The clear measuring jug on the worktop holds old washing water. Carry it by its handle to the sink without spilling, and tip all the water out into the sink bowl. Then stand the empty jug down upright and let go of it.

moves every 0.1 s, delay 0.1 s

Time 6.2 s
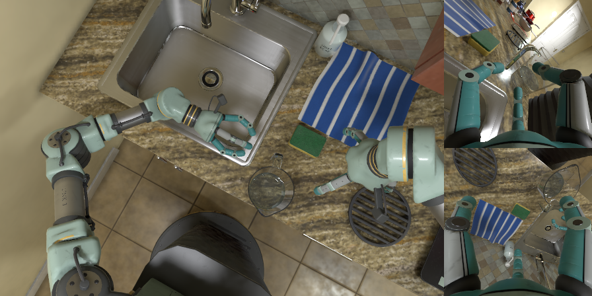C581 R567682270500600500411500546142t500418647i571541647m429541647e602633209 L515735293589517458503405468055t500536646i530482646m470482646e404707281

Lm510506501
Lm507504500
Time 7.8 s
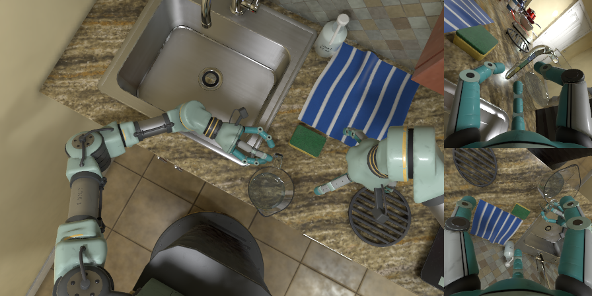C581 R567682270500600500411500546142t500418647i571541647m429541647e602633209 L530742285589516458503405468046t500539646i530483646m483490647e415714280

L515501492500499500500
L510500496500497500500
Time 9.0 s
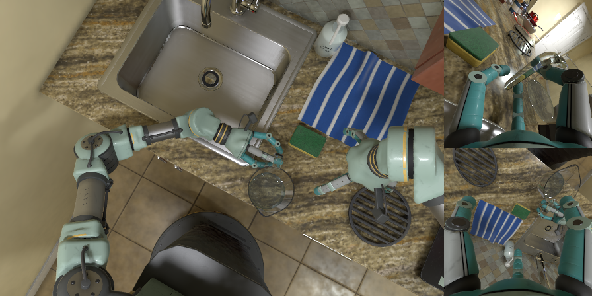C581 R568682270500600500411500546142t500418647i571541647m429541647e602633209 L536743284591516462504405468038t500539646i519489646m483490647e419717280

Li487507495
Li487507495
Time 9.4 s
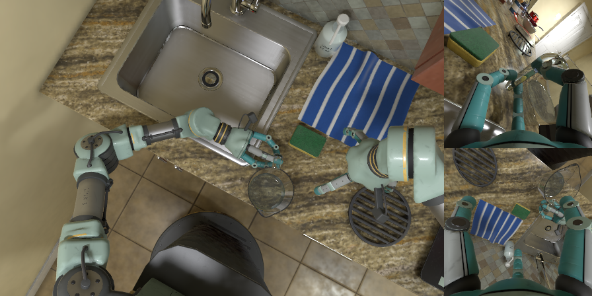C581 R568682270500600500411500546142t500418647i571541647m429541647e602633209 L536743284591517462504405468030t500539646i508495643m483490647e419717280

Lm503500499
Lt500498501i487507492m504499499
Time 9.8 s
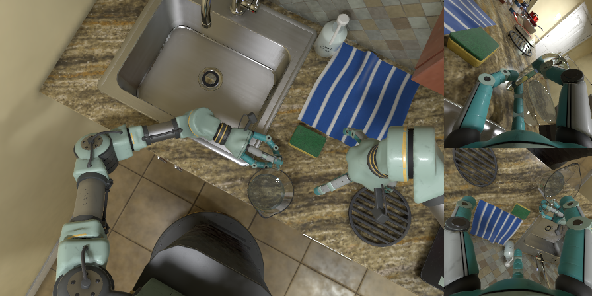C581 R567682270500600500411500546142t500418647i571541647m429541647e602633209 L536743284591516462504405468029t500540647i507496643m482491647e419717280

Lt500496499m508499498
L500496499498500501500
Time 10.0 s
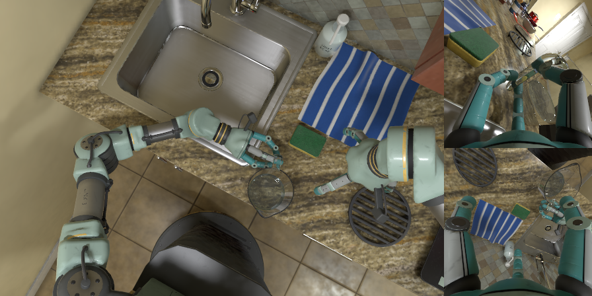C581 R567682270500600500411500546142t500418647i571541647m429541647e602633209 L536743284591516462504405468029t500539647i507496643m483490647e419717280

L500493499496500502500
L500488499495500502500
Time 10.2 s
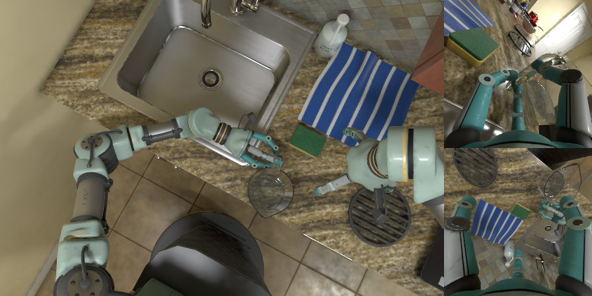C581 R567682270500600500411500546142t500418647i571541647m429541647e602633209 L536743284591516462504405468028t500539647i507495644m483490647e419717280

L500483499495500502500t500502500m500502499
L499480499495500501500m498504499e500488508
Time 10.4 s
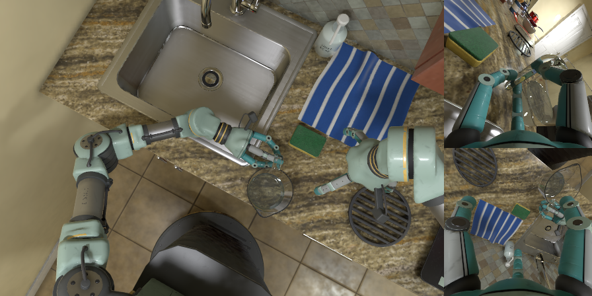C581 R568682270500600500411500546142t500418647i571541647m429541647e602633209 L536742284591517461505404471029t500538647i508495644m485489647e419716280

L499477499496500501500t500504499m496505499
L499480498496500501500m498501500
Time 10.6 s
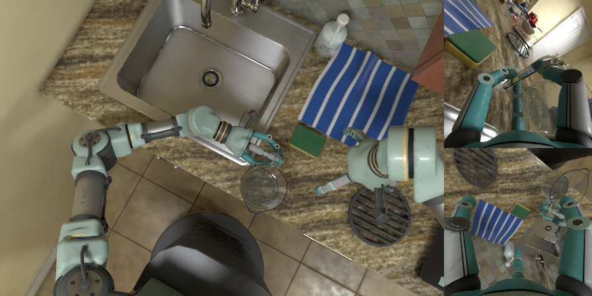C581 R568682270500600500411500546142t500418647i571541647m429541647e602633209 L536739284591516461506404473029t500539647i510496645m484491646e419714282

L500483499t500503499m500498500
L500490498t500501500
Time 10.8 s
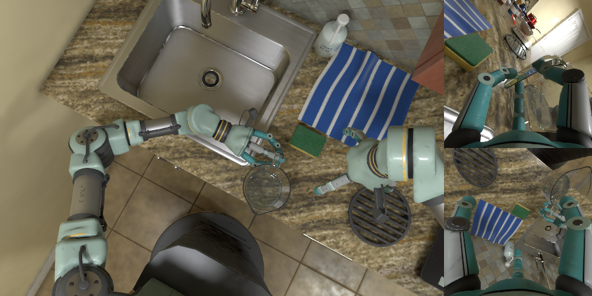C581 R567682270500600500411500546142t500418647i571541647m429541647e602633209 L536735284591516461506404474031t500540646i510497645m482493646e418711283

L500494499
hold
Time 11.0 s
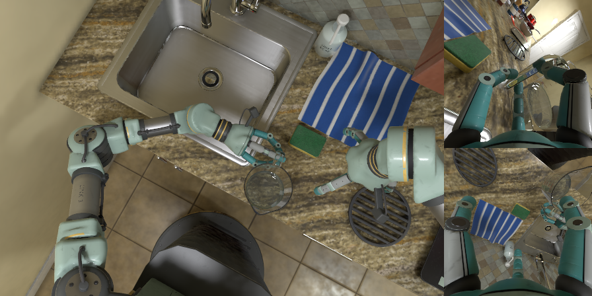C581 R567682270500600500411500546142t500418647i571541647m429541647e602633209 L536733284591516461506403475030t500541646i509497644m483491646e418710283

hold
L498496500
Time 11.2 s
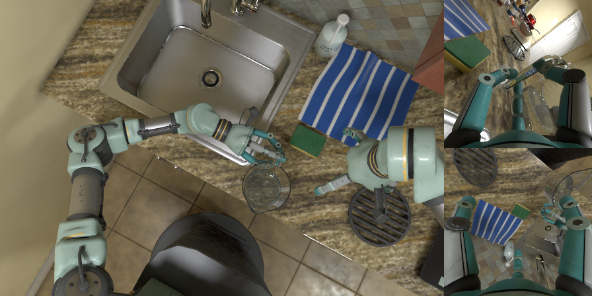C581 R568682270500600500411500546142t500418647i571541647m429541647e602633209 L536733284591516461506403475030t500541646i509497644m483491646e418710283

L496495502498499501500
L492493506498497501500
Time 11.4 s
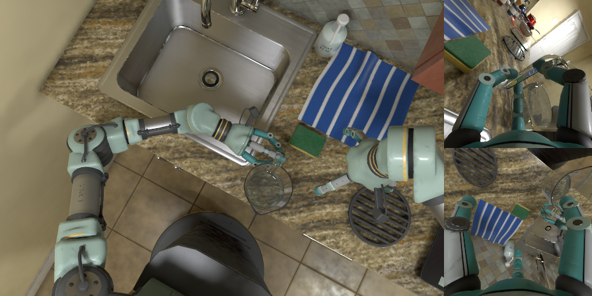C581 R568682270500600500411500546142t500418647i571541647m429541647e602633209 L536733284591516461506403475030t500541646i509497644m483491646e417710283

L488491510498495501500
L483490515499493500500
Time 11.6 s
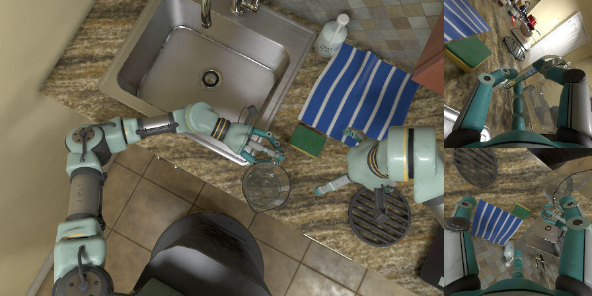C581 R568682270500600500411500546142t500418647i571541647m429541647e602633209 L535733285591516462507403476030t500541646i509497644m483491646e416710284

L479489519499492500500
L474490523499491501500
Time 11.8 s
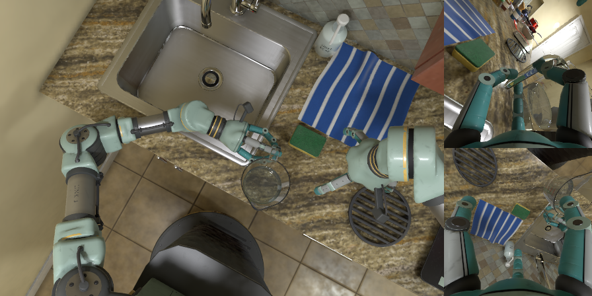C581 R568682270500600500411500546142t500418647i571541647m429541647e602633209 L532731288593516466508403476030t500541646i509497644m483491646e413709283

L470491527498489501500
L465493532498487500500
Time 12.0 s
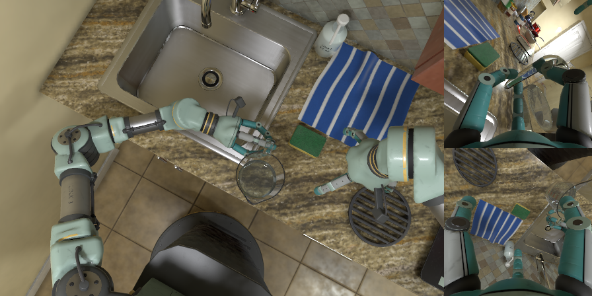C581 R567682270500600500411500546142t500418647i571541647m429541647e602633209 L528730292594516471509403476030t500541646i509497644m483491646e408707282

L461495534498485500500
L458496537499484500500
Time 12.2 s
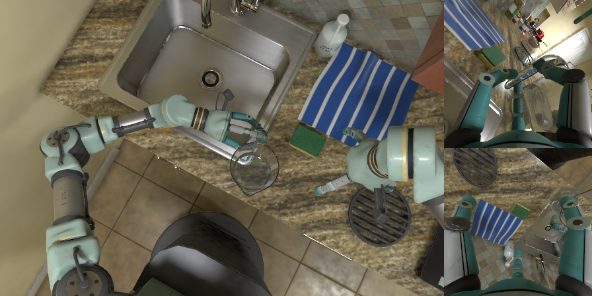C581 R567682270500600500411500546142t500418647i571541647m429541647e602633209 L522729298596516479511403477030t500541646i509497644m483491646e403706281

L456498538499483500500
L455498539499482500500
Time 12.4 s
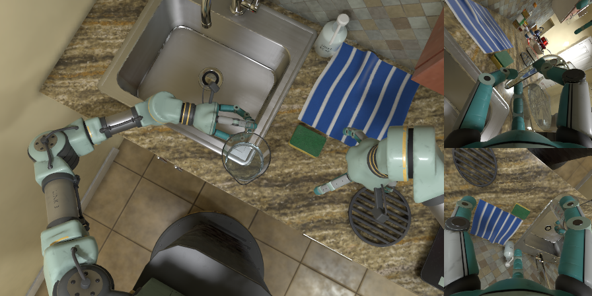C581 R567682270500600500411500546142t500418647i571541647m429541647e602633209 L514728306598516488513403478030t500541646i509497644m483491646e396705278

L456498538498482500500e475495486
L456497537498482500500e477494487
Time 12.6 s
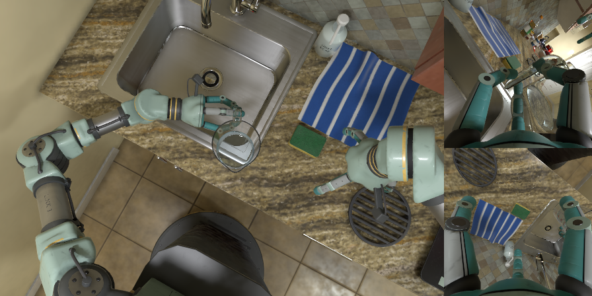C581 R567682270500600500411500546142t500418647i571541647m429541647e602633209 L506728313599516499515403480030t500541646i509497644m483491646e391705275

L457498536499483500500e480495488
L456498535499483500500e482496488
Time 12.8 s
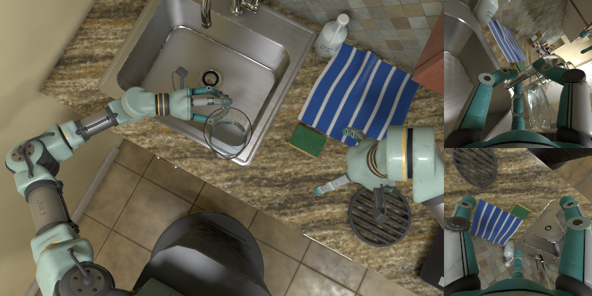C581 R567682270500600500411500546142t500418647i571541647m429541647e602633209 L498728321598516510518403482030t500541646i509497644m483491646e386704272

L457498534499482500500e485497488
L458497534498482500500e487498488
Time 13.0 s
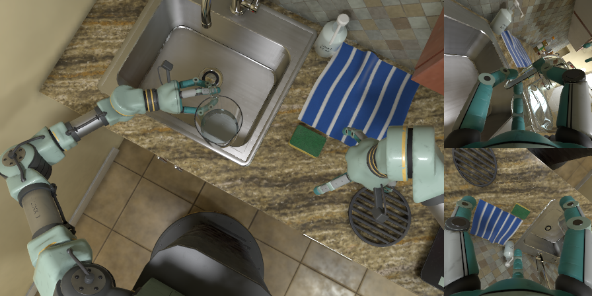C581 R567682270500600500411500546142t500418647i571541647m429541647e602633209 L490728328596516521520403484030t500541646i509497644m483491646e382703269

L458497533499482500500e489499490
L459498532499482500500e491500491
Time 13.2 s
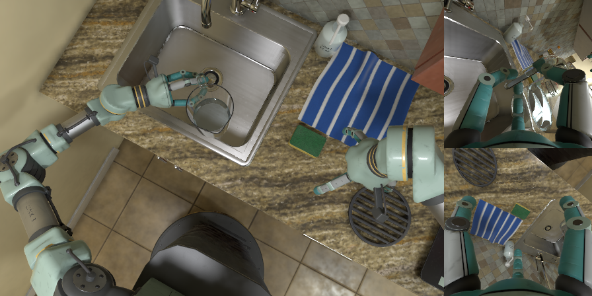C581 R567682270500600500411500546142t500418647i571541647m429541647e602633209 L482728335593516532522403486030t500541646i509497644m483491646e379702267

L459498532499482500500e492500492
L459496532499482500500e494500494
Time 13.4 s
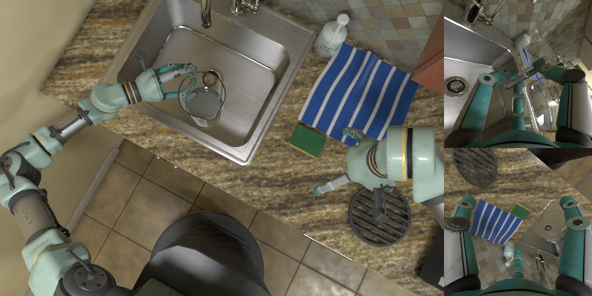C581 R567682270500600500411500546142t500418647i571541647m429541647e602633209 L474728342589517542523403489030t500541646i509497644m483491646e377702264

L460495531500483501500e495500495
L462492529502484503500e495495498
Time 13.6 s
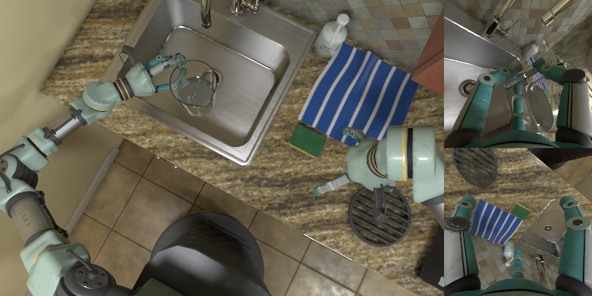C581 R567682270500600500411500546142t500418647i571541647m429541647e602633209 L466728348584517552525404491030t500541646i509497644m483491646e375702263

L463487528505485505500e495491500
L465481526507486509500e494484503
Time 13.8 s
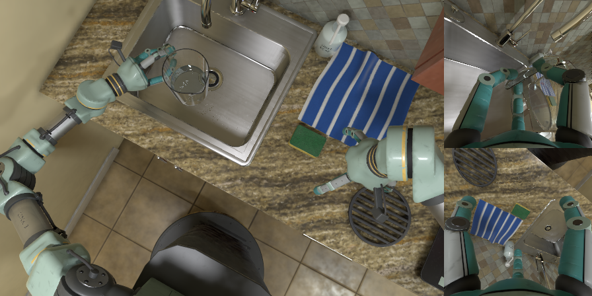C581 R567682270500600500411500546142t500418647i571541647m429541647e602633209 L459728354578518560527404493030t500541646i509497644m483491646e374702262

L468477523509488512500e493478505
L473474519510490514500e492474507
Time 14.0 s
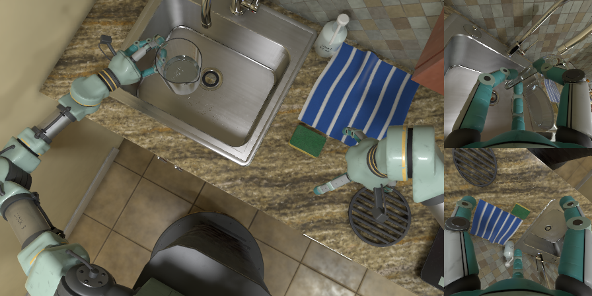C581 R567682270500600500411500546142t500418647i571541647m429541647e602633209 L452725360571519568533406491030t500541646i509497644m483491646e372699262

L477474515511492515500e493451515
L481475512511493517500e495470508
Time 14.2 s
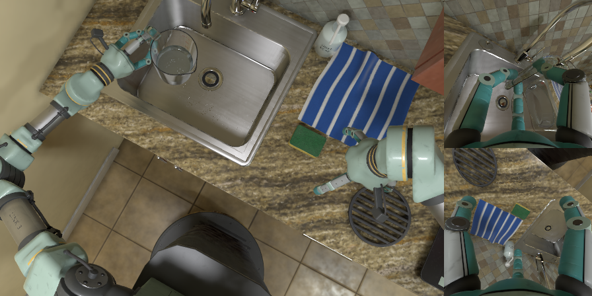C581 R567682270500600500411500546142t500418647i571541647m429541647e602633209 L447722364565520573542410487030t500541646i509497644m483491646e371695262

L480475511513493520500e496472508
L483479507513494522500e496479503
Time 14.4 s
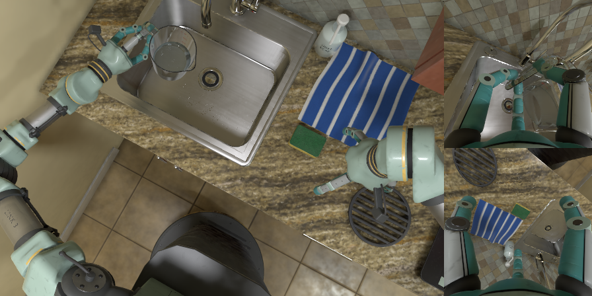C581 R567682270500600500411500546142t500418647i571541647m429541647e602633209 L445718366562520576548414483030t500541646i508496644m483491646e370688265

L488483504514495525500e498479505
L494490499512497524500e500482506
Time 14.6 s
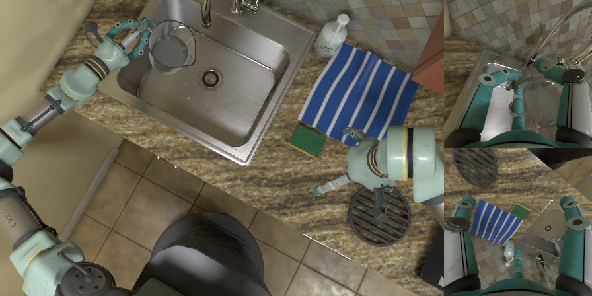C581 R567682270500600500411500546142t500418647i571541647m429541647e602633209 L443715368558520579556420479030t500541646i507497644m482491646e369686265

L502497495510499519500t500497501m503499501e503491506
L506499494509500515500t500495501m504498501e504498505
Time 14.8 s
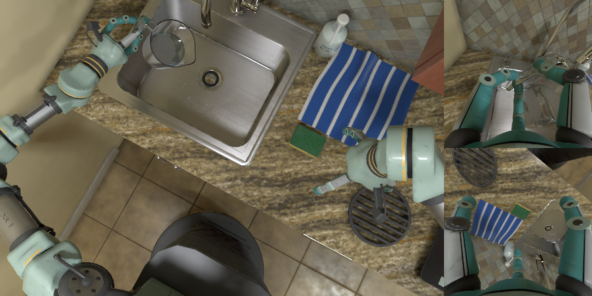C581 R567682270500600500411500546142t500418647i571541647m429541647e602633209 L441713368552522583570433474030t500541646i507497644m482491646e369682265

L507501494508500513500t500494501m506498500e505499506
L508501494507500512500m508499499
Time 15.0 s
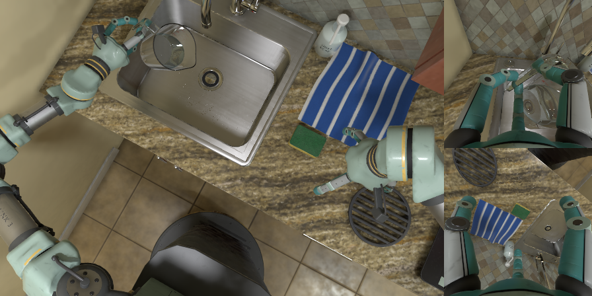C581 R567682270500600500411500546142t500418647i571541647m429541647e602633209 L442714368549522584577443471029t500539647i506496644m481490648e369681266

L507500494506500511500m510500497
L508497494506500511500t500497498m511501495
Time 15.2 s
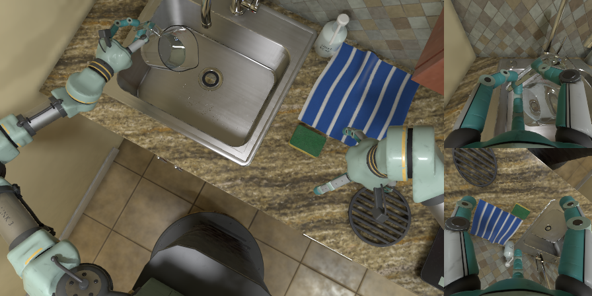C581 R567682270500600500411500546142t500418647i571541647m429541647e602633209 L443715367547522585581451468029t500538648i506494644m482489648e369680267

L508496493506500510500
L509494493507500510500
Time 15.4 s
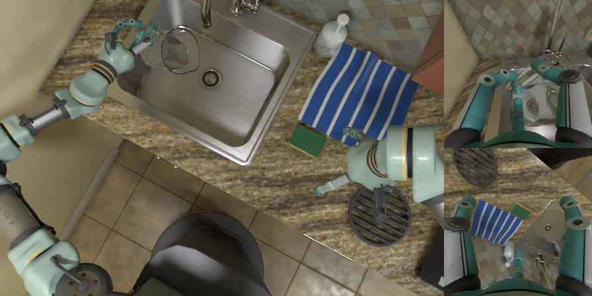C581 R567682270500600500411500546142t500418647i571541647m429541647e602633209 L444715366546523586584459466028t500538647i506495644m482489648e370680267

L509495492507500511500
L510494493507500511500t500502500m501501499
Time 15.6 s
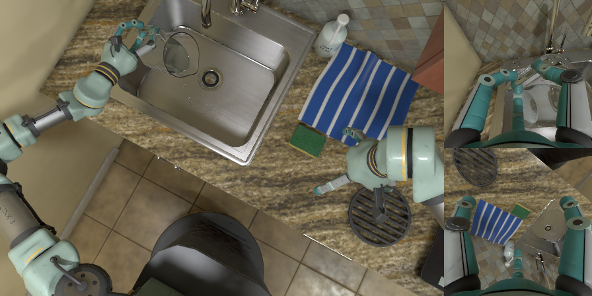C581 R567682270500600500411500546142t500418647i571541647m429541647e602633209 L446714366544522587587466464028t500538646i506495644m483490647e370680268

L510495492506500511500t500503500m502502498
L511496492506500511500t500503501m504501498
